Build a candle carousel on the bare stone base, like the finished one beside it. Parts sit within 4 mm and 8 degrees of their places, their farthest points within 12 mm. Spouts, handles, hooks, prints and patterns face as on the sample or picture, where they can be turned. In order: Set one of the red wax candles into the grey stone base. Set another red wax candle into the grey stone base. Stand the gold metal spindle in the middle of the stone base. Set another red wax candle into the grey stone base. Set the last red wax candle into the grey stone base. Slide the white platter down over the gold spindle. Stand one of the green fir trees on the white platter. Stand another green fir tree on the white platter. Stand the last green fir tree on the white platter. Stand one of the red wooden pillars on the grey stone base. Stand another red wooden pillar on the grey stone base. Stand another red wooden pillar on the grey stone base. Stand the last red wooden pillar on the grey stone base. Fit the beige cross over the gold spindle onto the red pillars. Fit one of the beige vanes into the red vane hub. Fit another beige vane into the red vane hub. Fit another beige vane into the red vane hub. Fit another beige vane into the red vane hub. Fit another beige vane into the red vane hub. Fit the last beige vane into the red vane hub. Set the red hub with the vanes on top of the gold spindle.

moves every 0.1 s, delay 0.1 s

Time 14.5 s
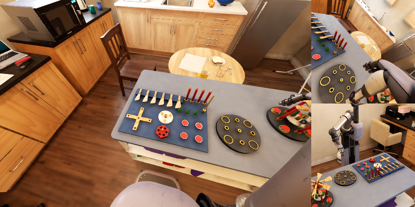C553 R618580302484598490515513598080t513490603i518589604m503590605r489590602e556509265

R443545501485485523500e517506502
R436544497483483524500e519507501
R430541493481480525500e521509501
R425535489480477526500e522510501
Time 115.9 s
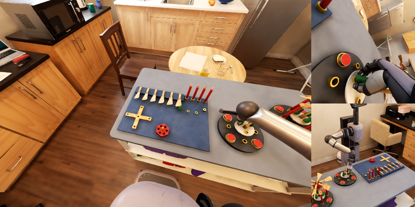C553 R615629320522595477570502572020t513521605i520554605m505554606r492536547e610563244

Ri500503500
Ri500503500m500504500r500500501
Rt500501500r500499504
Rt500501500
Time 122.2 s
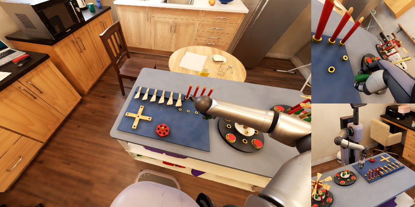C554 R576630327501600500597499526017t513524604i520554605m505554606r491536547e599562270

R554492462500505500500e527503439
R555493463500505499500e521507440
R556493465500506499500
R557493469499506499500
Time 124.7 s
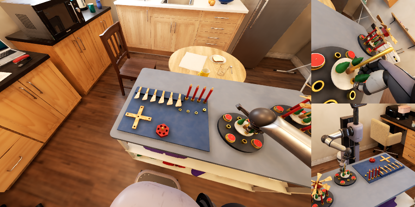C553 R619626307501600500599499514017t513524604i520554605m505553606r491536546e611567231

R499506500
R499507500
R499507500
R499506500
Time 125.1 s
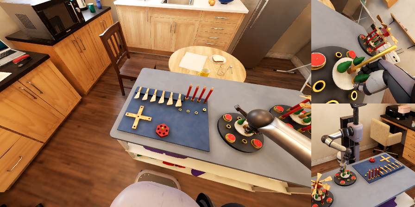C553 R619628307502600501599498514017t512524604i520554605m505553606r491536546e611567231

hold
hold
R499500500
hold
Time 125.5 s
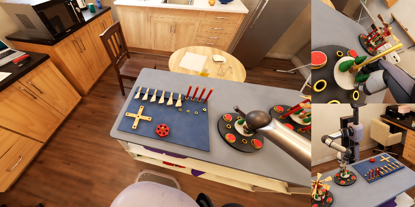C553 R619629307502600501599498514017t512524604i520554605m505553606r491536546e612567231

hold
hold
R499499500t500506499i500497499m500497499
Rt501500500i500500501m500499500
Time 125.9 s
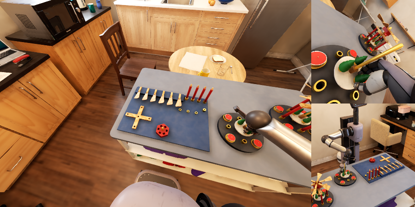C553 R619629307502600501599498514017t512524604i520554605m505553606r491536546e612567232

Rt500499500i500502500m500501500
R499499500t500498500i500503500m500503500
Rt500497500i500504500m500504500
Ri500503500
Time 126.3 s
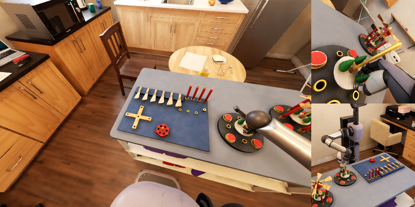C553 R619629307502600501599498514022t512521605i520556605m505556606r491536546e612567231

Rt500499500m500503500r500499503
Rr500499504
Rr500499504
Rt501500500r500499505
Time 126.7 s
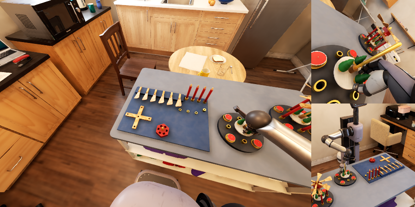C553 R619629307502600501599498514026t512520605i520558605m505559606r491535549e611567231

Rr500499504
Rr500499504
hold
hold
hold
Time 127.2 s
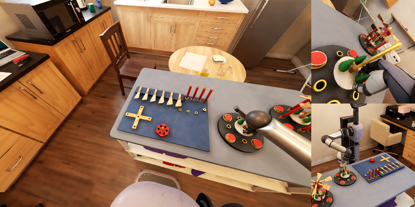C553 R619629307502600501599498514026t513520605i520558605m505559606r491534555e611567231

R499489496t500496500i500505500m501504500
R499478491500499500500t500499500i500501500m501500500
R495466487500495500500
R490461485500490500500t500502500
R480465492500486500500t500501500
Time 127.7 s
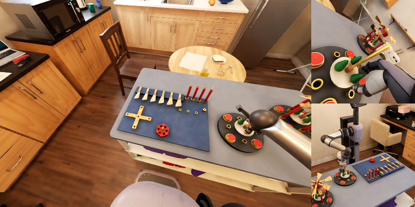C553 R619624305502600501599498515029t513518605i520560605m506560606r491534555e611567227

R470472504500484500500
R462481522500481500500
R458488538499479501500
R459495550499478501500
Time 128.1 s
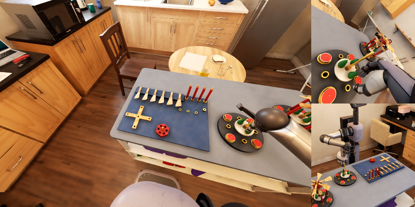C553 R611614305502600502595498532027t513519605i520559605m506559606r491534555e611567225

R463499557499477501500e496483551
R468502561500477501500e493484550
R473503563500476501500e490488549
R479503565500477500500e487491549
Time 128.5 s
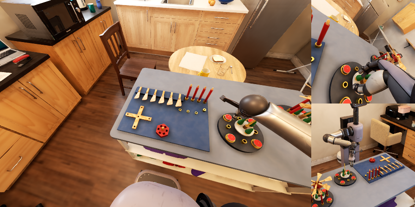C553 R598613323501600500583499556027t513519605i520559605m506559606r491534555e610561240

R484504566500477500500e484493548
R489505567500477500500e482496546
R492505566501477501500e480499544
R496505556501480500500e482503536
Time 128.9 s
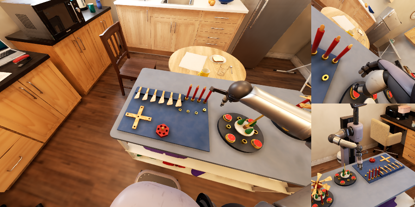C554 R593614344500600499565500576027t513519605i520559605m506559606r491534555e606558257

R498505543501485500500
R500503525501491500500
R500501512
hold
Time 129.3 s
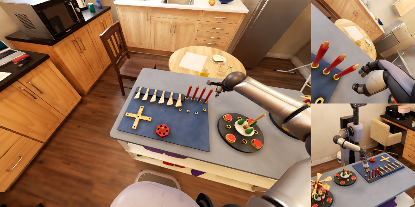C554 R592616360500600499550501587027t513519605i520559605m506559606r491534555e600559268

hold
hold
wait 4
R489507504
R480514509500500499500
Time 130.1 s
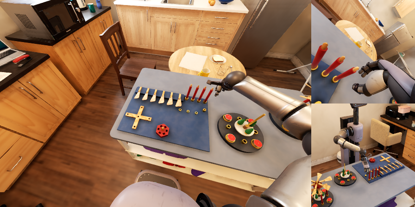C554 R592616361500600500549500587027t513519605i520559605m506559606r491534555e600559268

R477520510
R481520508t500505500i500495500m500495500
R489520504t500506500m500494500
R495519501i500494500m500494500
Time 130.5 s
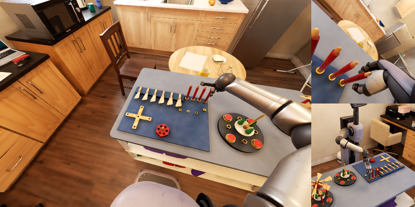C554 R586622364500600500549500587026t513520605i520559606m506558606r491534555e597560273

R498514500t500505500i500494500m500494500
Rt500505500i500494500m500494500
Rt500505500i500494500m500493500
Rt500506500i500494500m500493500
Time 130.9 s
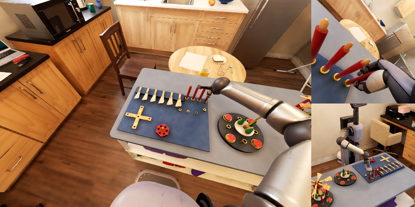C554 R585627365500600500549500587012t513527605i520551606m506551606r491534555e596562274

Rt500500499i500494500m500499499
Rt500505498i500498499m499497498
Rt500510497i499497498m499495497r500500499
Rt501514496i499497498m499493497r500500497
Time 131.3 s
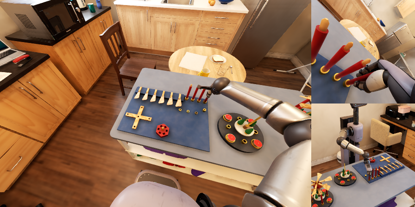C554 R585627365500600500549500587008t513526605i520546606m506548606r491534555e596562275

Rt501511497m500494498
hold
Rr500500498
Rr500500498
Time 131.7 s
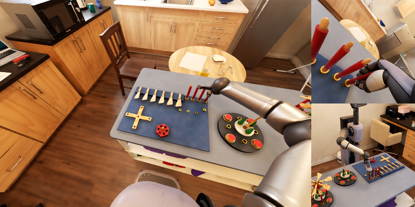C554 R585627365500600500549500587007t513528605i520547605m506548606r491534551e596562274

hold
Rr500501498
R499495499
R499487499
R502481497m499494497r500501498
R507481493500501500500
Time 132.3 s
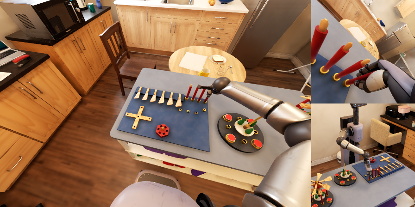C554 R585626365500600500549500587007t513528605i520547605m506548606r491535549e596562274

R518486484500503500500e513497482
R533489473500505499500e520500471
R545491465500506499500e524501462
R552491461500506500500e524500457
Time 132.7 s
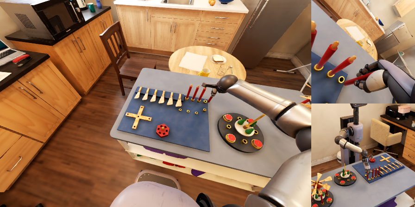C554 R590621360501600500551500586006t513528605i520547605m505548606r491535548e600560269

R555491460500506500500e522502455
R556492459499507500500e519504455
R556492459499507499500e516506455
R555493458499507499500
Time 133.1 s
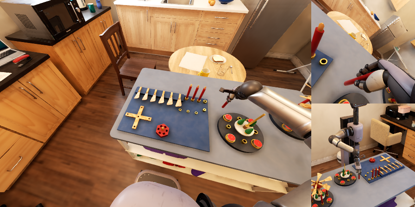C554 R608618348501600500557499582006t513528605i520547605m505548606r491535548e607561254

R553495456500507499500
R550497452500507499500
R544499447500507499500
R536502442499506500500t499509497i499496498
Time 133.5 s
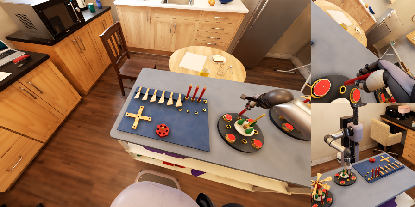C554 R626617333501600500563499577006t513528605i520547605m505548606r491535548e611563240

R525506445499506500500
R514509453499505500500
R506508467
R501505482
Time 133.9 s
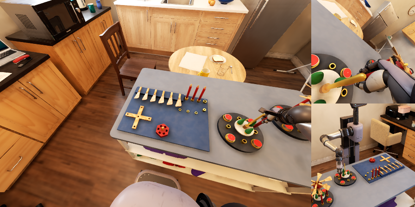C553 R637619315502600499569500573006t513528605i520547605m505548606r491535548e611569223

hold
hold
hold
hold
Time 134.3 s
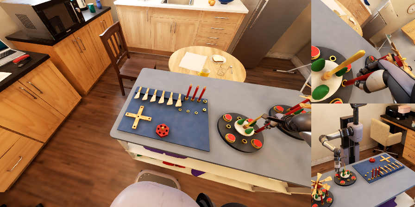C553 R637620310502600499570500572006t513528605i520547605m505548606r491535548e610570219

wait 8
R499499500501500500500
R498500500502500499500
R498502500503500499500
R498504500
R499506500
